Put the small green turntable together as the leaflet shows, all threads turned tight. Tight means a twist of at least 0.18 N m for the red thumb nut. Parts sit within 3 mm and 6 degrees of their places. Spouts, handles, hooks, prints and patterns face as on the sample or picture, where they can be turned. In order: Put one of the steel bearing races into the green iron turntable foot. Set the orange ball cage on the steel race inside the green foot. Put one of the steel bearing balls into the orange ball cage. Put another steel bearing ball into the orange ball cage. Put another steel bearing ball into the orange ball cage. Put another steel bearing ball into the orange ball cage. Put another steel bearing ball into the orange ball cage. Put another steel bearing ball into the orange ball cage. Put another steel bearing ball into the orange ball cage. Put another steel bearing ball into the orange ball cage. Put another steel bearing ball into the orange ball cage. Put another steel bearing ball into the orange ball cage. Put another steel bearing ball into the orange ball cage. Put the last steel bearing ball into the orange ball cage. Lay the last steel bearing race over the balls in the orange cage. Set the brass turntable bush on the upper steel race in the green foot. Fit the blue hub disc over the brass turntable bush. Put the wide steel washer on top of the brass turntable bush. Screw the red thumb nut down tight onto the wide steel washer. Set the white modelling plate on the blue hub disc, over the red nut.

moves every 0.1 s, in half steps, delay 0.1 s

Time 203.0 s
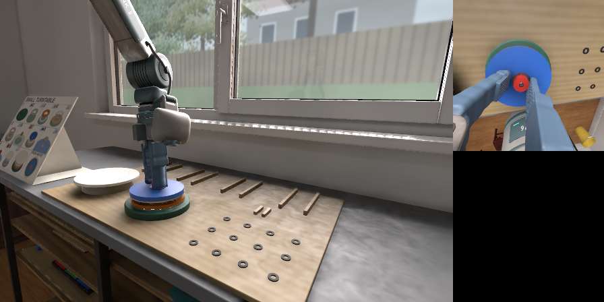C511 R462548378509599489562485423034e426416326

hold
hold
R499498502
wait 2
R497498500501526498500
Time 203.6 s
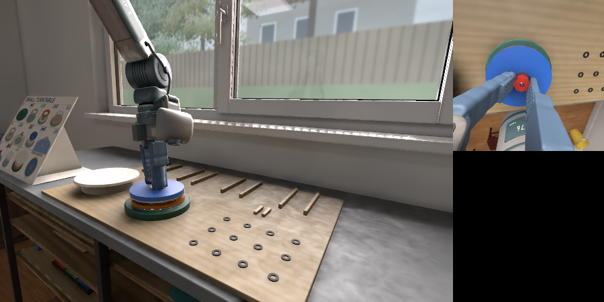C511 R462548378510599488565485425025e426416326

R494498498501552498500
R490498497503580500500
R488498498502600501500
R487498499502612501500
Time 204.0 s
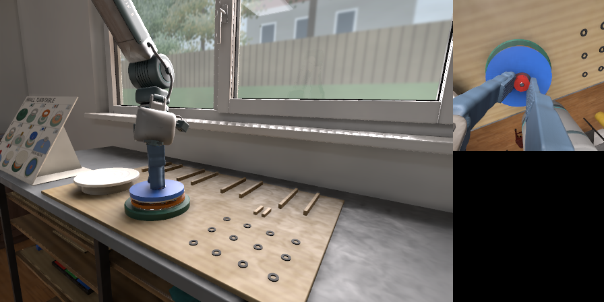C511 R460548378505599486530485406025e426416326

R486498499500616500500
R488498502500616500500
R489498505500614500500
R489498505502614499500
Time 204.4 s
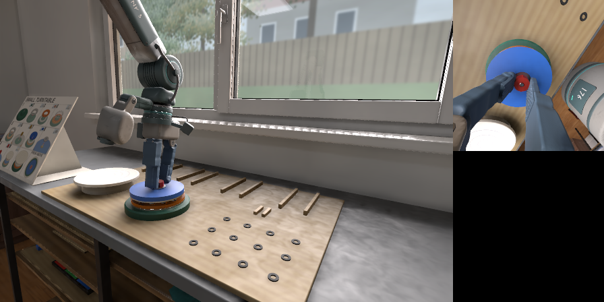C511 R458548378493599487454485413025e429417327

R490498507502614499500
R493498507501614501500
R495498508502614501500
R495498507500604500500
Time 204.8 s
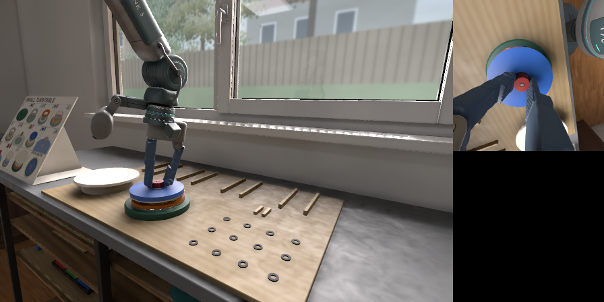C511 R456548381486599496405486471025e430417325

R497498504500592502500
R498498502500576502500
R498498500500564502500
R498498499499550502500
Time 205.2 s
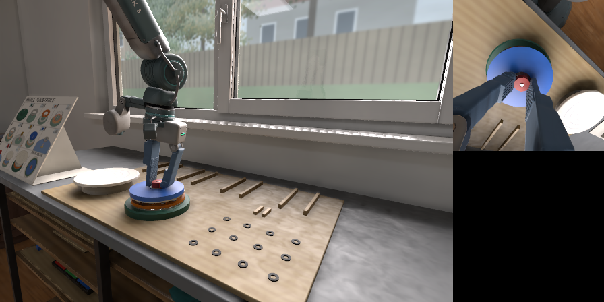C511 R457548383487599505405486529025e430415323

R497498497499540503500
R496498497498532501500
R495498496500526500500
hold
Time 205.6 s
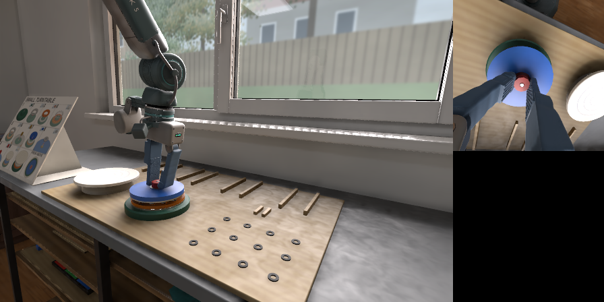C511 R457548383488599508416486552025e429415322

R494498495499508503500
hold
hold
R494498495498512501500
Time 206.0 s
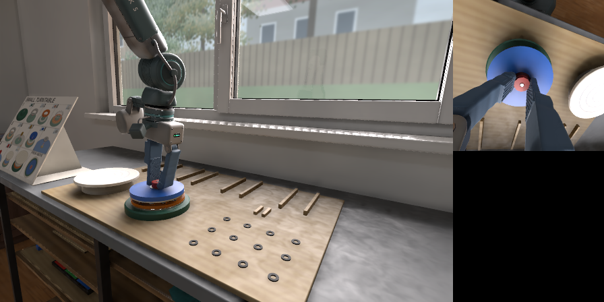C511 R457548384488599509418485555025e429415322

R494498495498518501500
R495498496498522501500
R495498497498522501500
R493498495500516503500
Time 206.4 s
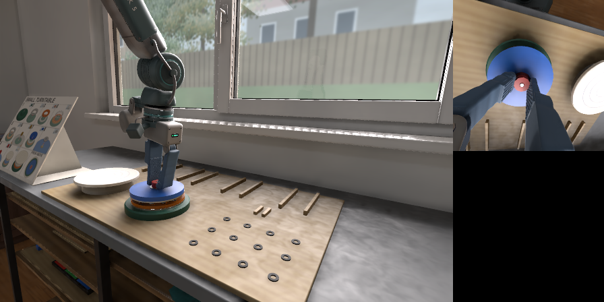C511 R458548384490599510423486563025e429415322

hold
hold
R495498494499506501510
R495498494499506501509
hold
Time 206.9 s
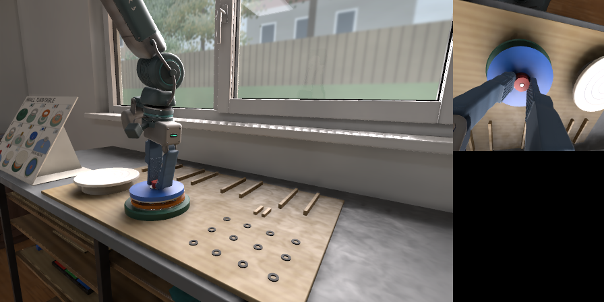C511 R458548384490599510426486565025e429415321

hold
hold
R499498499
hold
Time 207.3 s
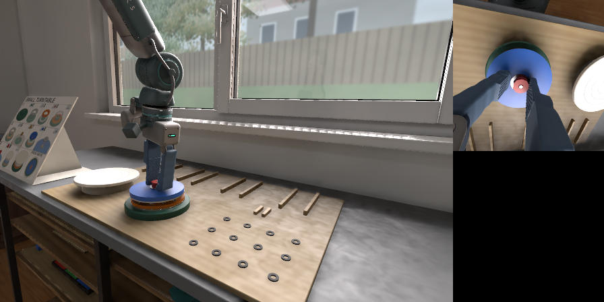C511 R457548383489599510427486567034e429414321

hold
R496486501
R491474503500498500500
R483458497496486499500
R472450485489468500497
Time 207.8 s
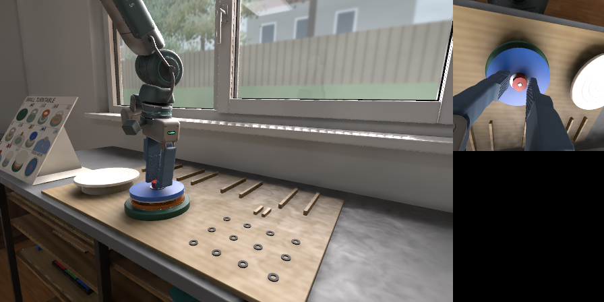C511 R456546384489599510427485567034e428414320

R458460474480446499500
R449480466475428497500
R447492462471418494500
R452494460470416496500
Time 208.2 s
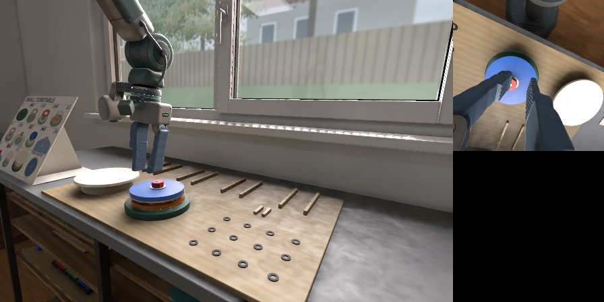C511 R449538379490599494408493539031e422412319

R459496461468418496500
R466498463468420497500
R474498467468422498500
R479498471468424498500
